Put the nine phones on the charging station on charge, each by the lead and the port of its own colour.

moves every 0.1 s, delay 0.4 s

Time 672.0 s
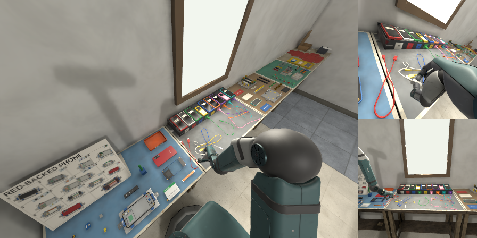C550 R544689333475596510532498595000t517536606i519555608m506544563e552555277 E552550

hold
hold
hold
R502507497499495496500
R504514493497491492500
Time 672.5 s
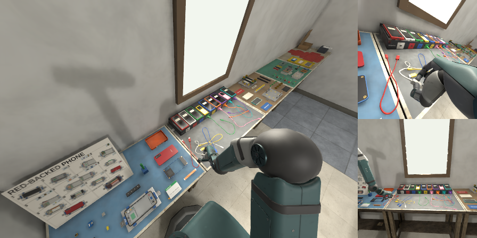C550 R543689333475596510532499595000t517536606i519555608m506544563e551555276 E552550

R506517492497488490500
R506517493497488490500
R506517494498488490500
R507518497498488490500
R508518500499488490500
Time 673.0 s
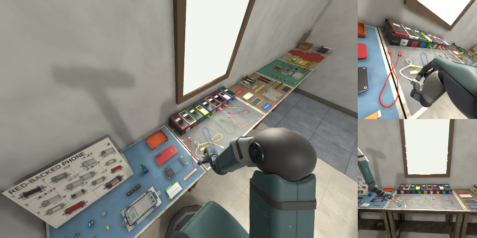C550 R545694331483598505522499598000t517536606i519555608m506544563e551557279 E552550

R508518501500488490500
R506516501500491492500
R504513501500494495500
R502507500
R501502500
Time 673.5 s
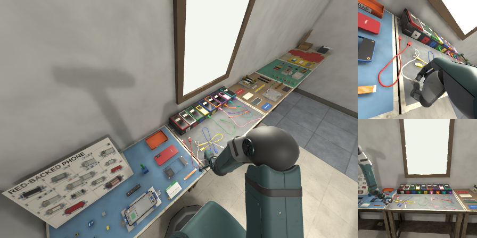C550 R549703329501600500500500600000t517536606i519555608m506544563e552564285 E552550

hold
hold
hold
R498493501500502502500
R495486502500504504500
R491484506500503504500
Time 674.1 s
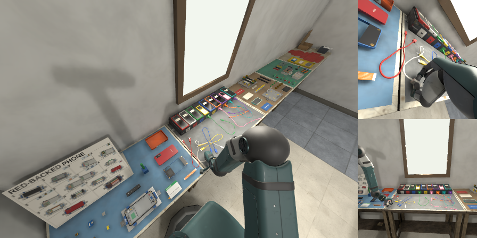C550 R550706330505600500495500600000t517536606i520555608m506544563e553567287 E552550

R487489510500501503500
R484494515500498502500
R483498517500497501500
R485502514500496500500
R489505511t503515491m500501499
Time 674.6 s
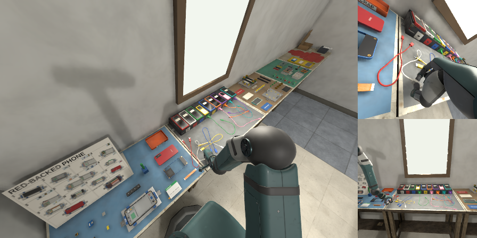C550 R547701332501600500498500600000t517536606i520555608m506544563e551563284 E552550

R495508506
R500510501
R503511498500501500500
R504510497
R503507498
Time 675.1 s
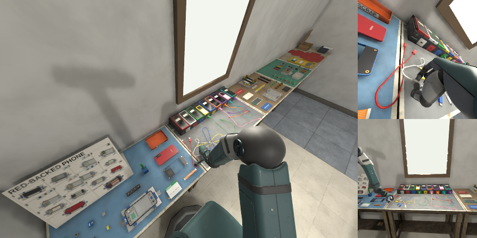C550 R541703339500600500494500600000t517536606i520555608m506545563e548565286 E552550

hold
hold
Rt502508496i501492496
Rt500500501i500499500
Rt500498500i500502500
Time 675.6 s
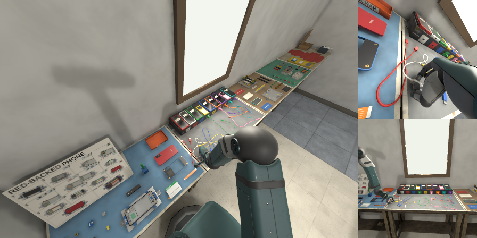C550 R542706338500600500495500600000t517536605i520555608m506545562e548568288 E552550

Rt500495501i500505500
Rt499489500i499513500m500499503
Rt500489500i498512499m500499506
Rt500495500i498507499
Rm500500506
R500496500m500500506
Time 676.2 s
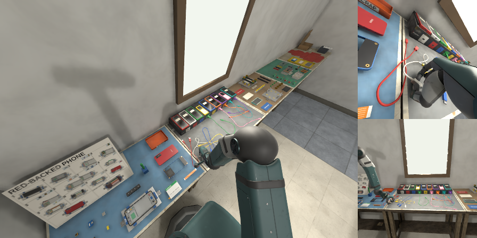C550 R542707338500600500495500600011t517528606i519564608m506545564e548568288 E552550

R500489500
R501480501m500500503
R502474504500501500500
R505471512t500502499i500498499
R509471523500502500500t501511496i501489496m500500498
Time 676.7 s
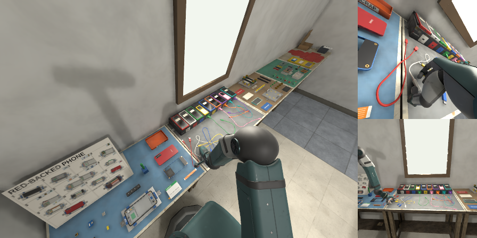C550 R542704338500600500495500600015t517526606i518568608m506544573e548567287 E552550

R512477535500503500500t500504499i500496499m500499500
R514489545500504500500t501513496i502489496m500500498
R514498551500503500500t500498501i500499501m500500501
R514501553500503500500t501507498i502491497m500500499
R514501553500503500500t500494503i499506503m500500502
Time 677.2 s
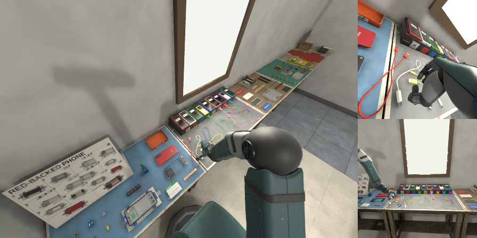C550 R545691347500600500498500600005t518533604i518561605m506544573e550559281 E552550

R515500552
R515500552501502500500
R515501553501502500500
R514501553501502500500
R514501553501502500500
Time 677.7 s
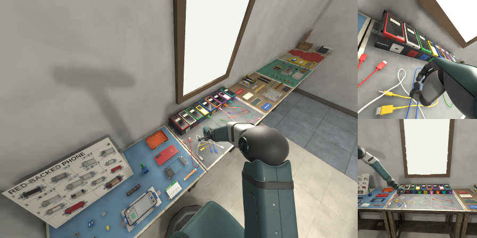C550 R553691376500600499503501600006t518532606i518562607m506543574e554570289 E552550

R511500541
R506500520
hold
hold
hold
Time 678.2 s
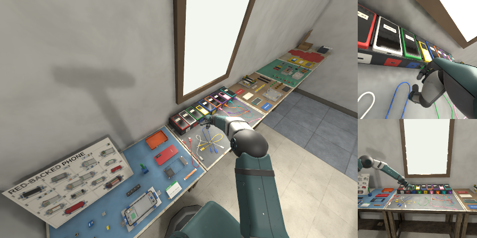C550 R560691400500600499507501600008t518531606i518564607m506544574e557589298 E552550

hold
R500500500
hold
R501500501
hold
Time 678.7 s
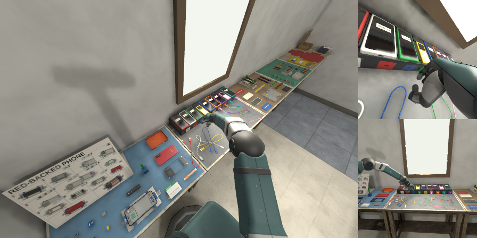C550 R560691401500600500507500600008t518531606i518564607m506544574e557590299 E552550

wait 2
R499513500
R498527501
R498534501
R498531501
R499522500
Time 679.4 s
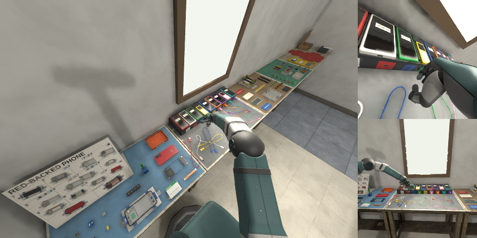C550 R560691401500600500507500600008t518531606i518564607m506544574e557591299 E552550

R499513500
R500508500
R500506500
R500503500
R500501500
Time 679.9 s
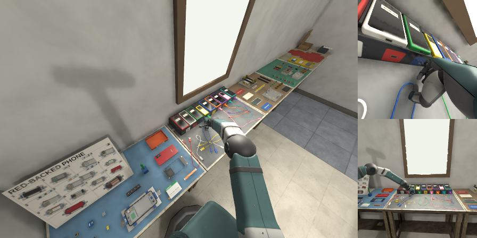C550 R559706402500600500506500600008t518531606i518564607m506544574e557602302 E552550

hold
hold
Rt500505500i500496501
R500502500
R500503499i500496500
R500504499i501495500
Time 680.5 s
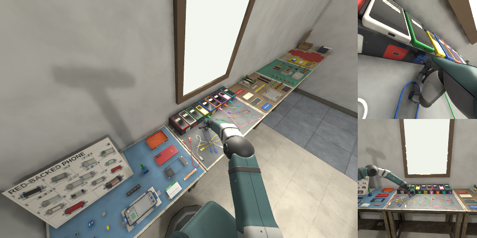C550 R559708402500600500506500600008t518531606i518563607m506544574e557603302 E552550

hold
R500504498t500496500i501496500
Ri500496500
Ri500496500
R500505498i500496501
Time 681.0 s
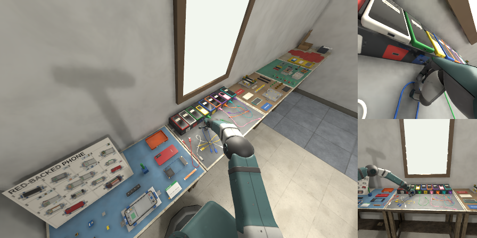C550 R559708402500600501506499600000t518536606i519558607m506544574e557603302 E552550

R501506498i500496501
R501507498
Rt500503499i500498499
Rt501509496i501494496m500500497
Rt501514494i502489494
Rt501512494i502489494m500500497
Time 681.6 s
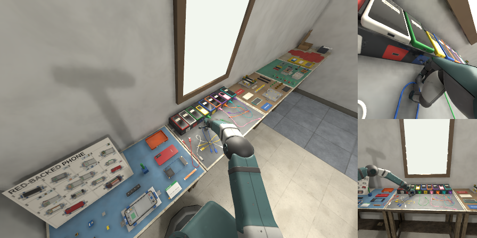C550 R559708403500600501506499600002t518532606i519554607m506543574e557604302 E552550

R500505498t501511495m500500497
Rt501511494i502490495m500500497
Rm500500497
Rt501512494i502489495m500500497
Rm500500497
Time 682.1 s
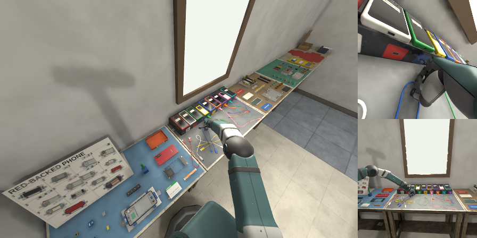C550 R559708403500600501507499600000t518537605i520551605m506544570e557604302 E552550

R500498499i502489494m500500497
R500495497t501513493m500500497
R501488495t501514492i502488492m500501498
R501479492499500500500t501515492m500501498
R501469489497500500500
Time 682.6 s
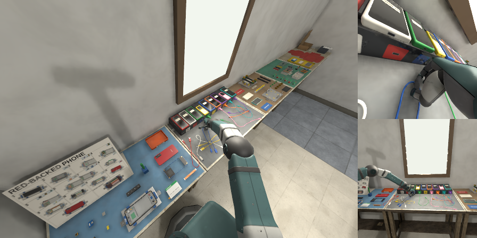C550 R559708403500600501506499600000t518537605i520550606m507544566e557603302 E552550

R502462484495500500500i502487491
R503458481495500500500
R503457480495500500500
R503458478495501500500t502515491
R504460475494501501500
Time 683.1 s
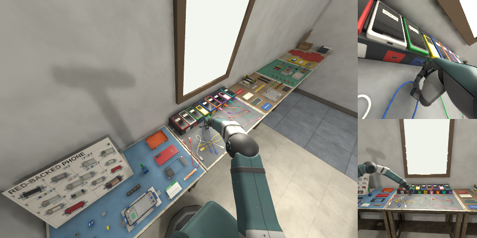C550 R559696397500600497506503600000t518538607i520550607m507545563e557590299 E552550

R505463472494501501500
R507465469494501500500
R508467467494502501500
R508468466494502501500
R507468467494502501500
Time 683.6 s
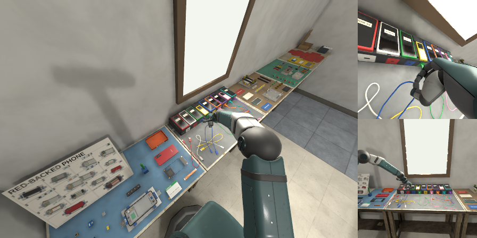C550 R561677386499599489508511599000t518538607i520550607m507545563e557570289 E552550

R507468469494502501500
R506468473494501501500
R505468478494501500500
R504468482495501501500
R504469483495501501500
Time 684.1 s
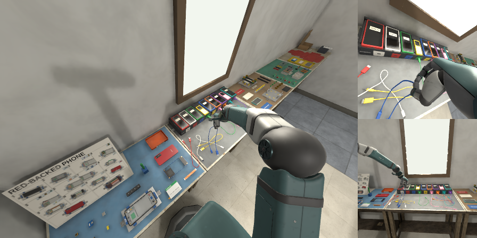C550 R564660369498598480511520597000t518538607i520550607m507545563e558554275 E552550

R503476487496501500500
R501487494
R500497499499500500500
hold
hold
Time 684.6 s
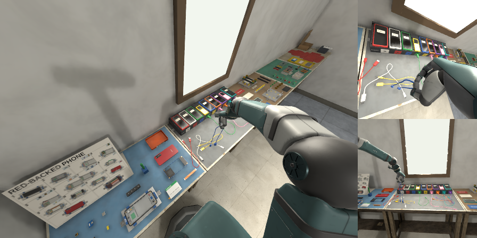C550 R566643358496596472512528595000t518538607i520550607m507545563e558546265 E552550

hold
hold
hold
hold
hold
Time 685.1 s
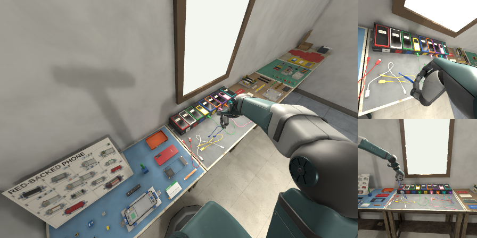C550 R566642357496596471512529595000t518538607i520550607m507545563e558546265 E552550

hold
hold
hold
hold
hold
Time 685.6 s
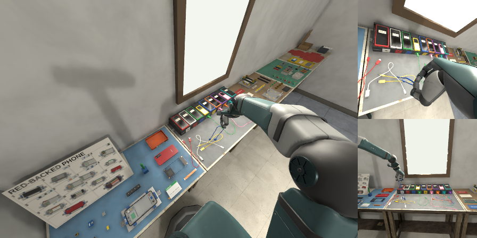C550 R566642357496596471512530595000t518538607i520550607m507545563e558546265 E552550

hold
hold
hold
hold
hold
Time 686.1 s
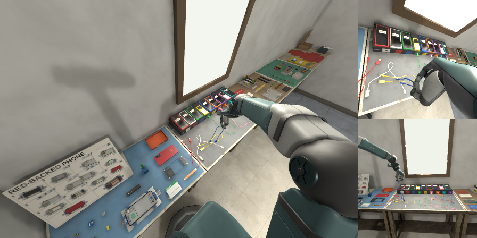C550 R566642357496596471512530595000t518538607i520550607m507545563e558546265 E552550

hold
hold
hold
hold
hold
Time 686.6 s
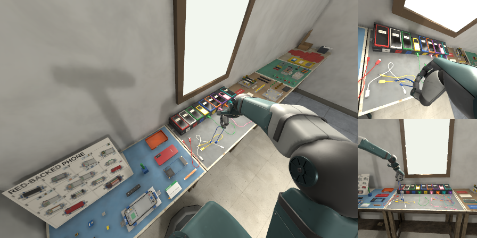C550 R566642357496596471512530595000t518538607i520550607m507545563e558546265 E552550

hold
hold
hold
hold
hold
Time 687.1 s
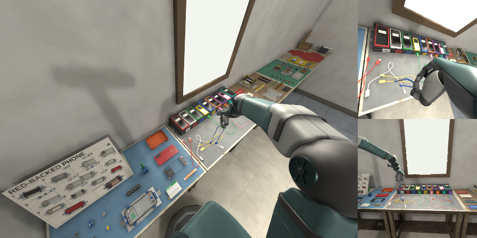C550 R566642357496596471512530595000t518538607i520550607m507545563e558546265 E552550

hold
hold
R501500506500507503500
R501500513501515505500
R501500517501518506500
R500500516501518506500
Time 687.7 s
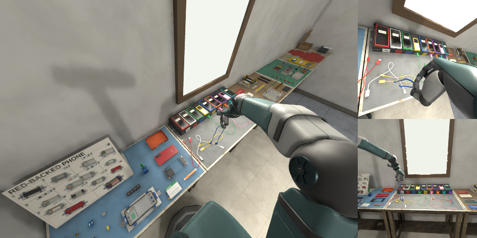C550 R566642357496596471512530595000t518538607i520550607m507545563e558546265 E552550

R500500515501518506500
R501500516501518506500
R501500516501518506500
R500500516501518506500
R500500516502518506500
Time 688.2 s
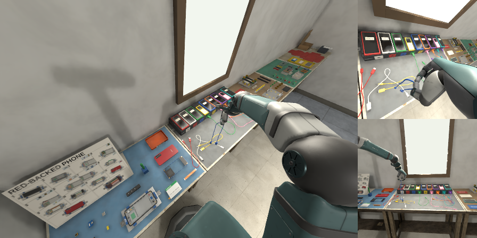C550 R566642364480595475534531589000t518538607i520550607m507545563e559549270 E552550

R500500516502518506500
R500500515501518506500
R500500515501518506500
R500500516501518506500
R500501516501518506500
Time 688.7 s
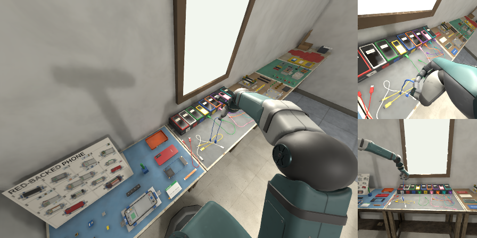C550 R566642373463592486557534575000t518538607i520550607m507545563e560553274 E552550

R500501516501518506500
R500501516501518506500
R499500516501518506500
R499501516501518506500
R499501516501517506500
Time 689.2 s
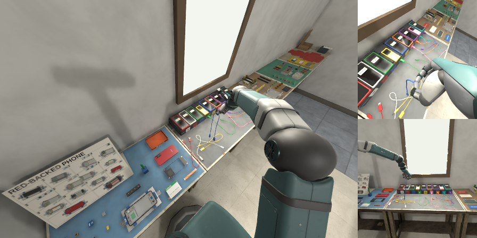C550 R565642382450587502574541553000t518538607i520550607m507545563e560558279 E552550

R499501516501518506500
R499502515501518507500
R499502515501518507500
R499502516501518506500
R499501516501518506500
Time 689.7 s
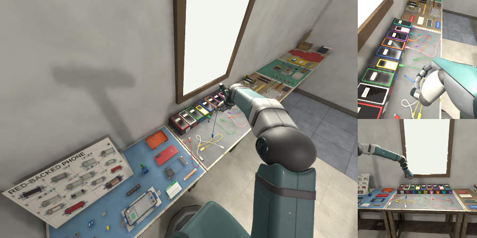C550 R564642391444580520582550529000t518538607i520550607m507545563e560564284 E552550

R499501516501517507500
R499501516501517507500
R499501516501518507500
R498502516501518507500
R499505513501515506500
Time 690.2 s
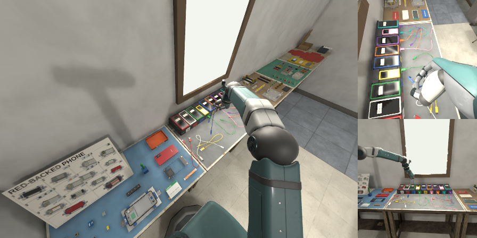C550 R564643400444573540580560503000t518538607i520550607m507545563e559571289 E552550

R500509510501512504500
R501512506501508503500
R501513502
R502513500500502501500
R502513500500502501500
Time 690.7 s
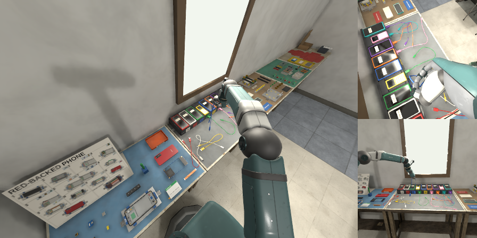C550 R564645409452566558570569480000t518538607i520550607m507545563e559579294 E552550

R502509500
hold
hold
hold
hold
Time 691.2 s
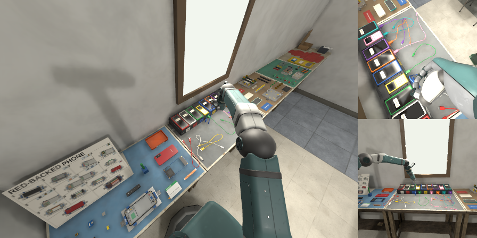C550 R564651410453565560567570477000t518538607i520550607m507545563e559582295 E552550

hold
hold
R500495499500498499500
R500492498499497499500
R501491497499496498500
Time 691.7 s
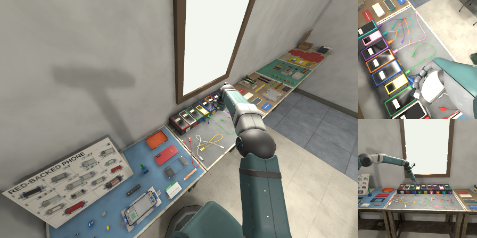C550 R564651410453565560567570477000t518538607i520550607m507545563e559582295 E552550

R501493496500495498500
R502495496500495498500
R502498495500494498500
R502499495500494498500
R502500495500494498500
